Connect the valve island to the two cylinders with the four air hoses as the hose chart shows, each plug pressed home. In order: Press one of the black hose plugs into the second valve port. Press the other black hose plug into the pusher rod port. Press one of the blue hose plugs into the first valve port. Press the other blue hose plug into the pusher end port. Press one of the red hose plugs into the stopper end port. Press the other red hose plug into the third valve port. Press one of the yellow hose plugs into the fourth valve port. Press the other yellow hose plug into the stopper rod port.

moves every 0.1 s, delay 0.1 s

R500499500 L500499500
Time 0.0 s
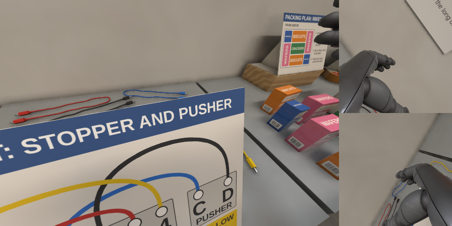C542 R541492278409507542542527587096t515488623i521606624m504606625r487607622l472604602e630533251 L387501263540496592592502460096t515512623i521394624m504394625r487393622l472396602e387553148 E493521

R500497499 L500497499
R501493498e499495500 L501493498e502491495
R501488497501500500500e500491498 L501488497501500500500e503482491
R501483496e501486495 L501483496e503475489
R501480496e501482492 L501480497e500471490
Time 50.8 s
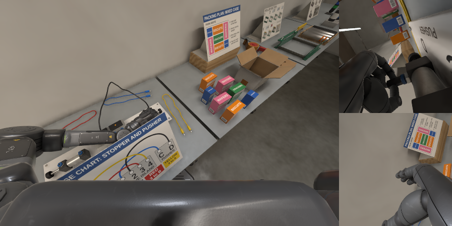C556 R546499325414507551551527582096t515488623i521606624m504606625r487607622l472604602e628544276 L470638348498523597401510496000t515463604i518442608m507455562r490457555l478458550e384586279 E500556

L500497500
L500496500500500502500
Lt504478486i506524482
Lt503482489i505520486
Lt503480488i505522484
Lt504478486i506524482
Lt504477485i506525481
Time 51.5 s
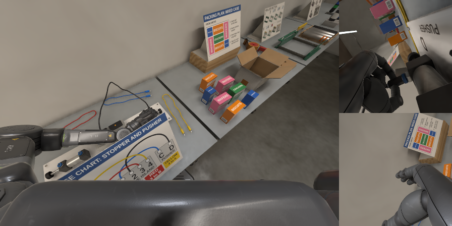C557 R546499325414507551551527582096t515488623i521606624m504606625r487607622l472604602e628544276 L471637348497523597400505496000t517464605i518442608m507455562r490457555l478458550e384585279 E500556

L499498500t502487493i503514492
L499499500t499500500i500501500
Lt500501500i500499500
Lt500502500i500499500
Lt500502499i500499499
L500500500t500503500i500499499
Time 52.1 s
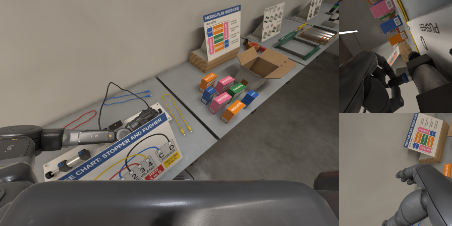C557 R546499325414507551551527582096t515488623i521606624m504606625r487607622l472604602e629544276 L471637348497523597400505496004t517466605i518440609m507455562r490457555l478458550e384585279 E500556

Lt499509501i499491499m500501504r500502504l500502503
Lt500510502i499489499m500502507r500501503l500501503
Lt500506501i499493499m500501508r500502507l501502506
Lm500501507r500501504l501501503
Lt500499500i500501500m500500505l501502503
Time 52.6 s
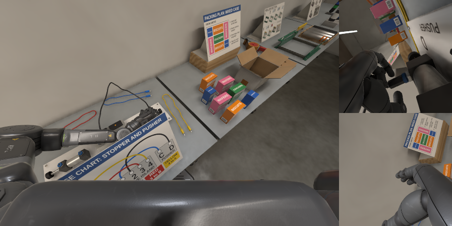C557 R546499325414507551551527582096t515488623i521606624m504606625r487607622l472604602e629544276 L471637348497523597400505496017t517476606i517430607m507456570r490459561l478460555e384585279 E500556

Lr500500502l501501503
Lm500499503r500500502
L499497495i500501500r500500502
L498492487m499500503r500500502l500500501
L493481485m499500501r500500502
L485466491e481477489
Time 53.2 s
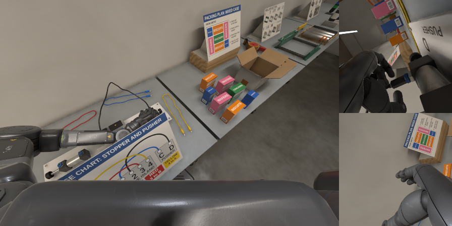C557 R546499325414507551551527582096t515488623i521606624m504606625r487607622l472604602e628544276 L470636345497523597400505496016t517475606i517431607m506456575r490459564l479461559e383584278 E500556

L479455503m500500499e478467489
L478452513e480465489
L480455519499499498500
L482459521497496495500
L485467519494493492500
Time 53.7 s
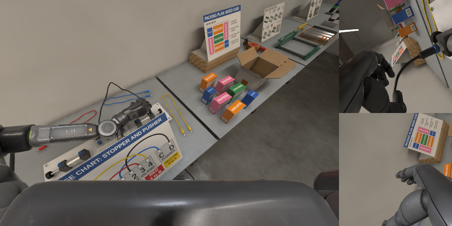C557 R546499325414507551551527582096t515488623i521606624m504606625r487607622l472604602e629544276 L462618347497523597400505496016t517475606i517432607m506456574r490459566l479461559e374570272 E500556

L488471518492490489500
L490476517490489488500
L490476518490488487500
L490477519490488487500
L491479520490488487500
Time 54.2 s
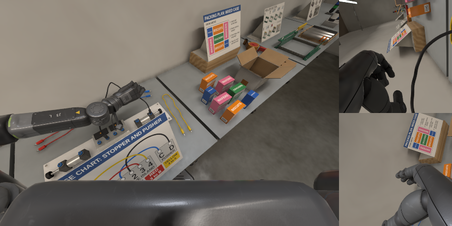C557 R546499325414507551551527582096t515488623i521606624m504606625r487607622l472604602e629544276 L455602357487539591405522477015t517475606i517432607m506457574r490459566l479461559e372563272 E500556

L492479522490488487500e504486512
L493482523490488487500e506488514
L494484525490488487500e508489516
L496488527491488487500e510492518
L498493529491488487500
